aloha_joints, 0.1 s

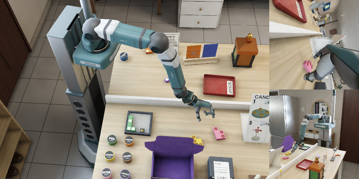R joints 4 81 83 -39 -39, 697 -56 878, 35 -41 -85, 88 44 15, 43, tips 15 7 125, 15 87 126, 7 44 74. Torso joints 878. Base. Camera 648 -982 2373, -22 54 -81, 95 30 -6
[0.073, 1.416, 1.456, -0.675, -0.687, 0.45, 0.015, 0.007, 0.125, 0.015, 0.087, 0.126, 0.007, 0.044, 0.074, 0.878, 0.000, 0.000, 0.000]

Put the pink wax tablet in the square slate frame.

[0.097, 1.507, 1.224, -0.532, -0.643, 0.47, 0.015, 0.006, 0.125, 0.015, 0.088, 0.125, 0.007, 0.044, 0.074, 0.878, 0.000, 0.000, 0.000]
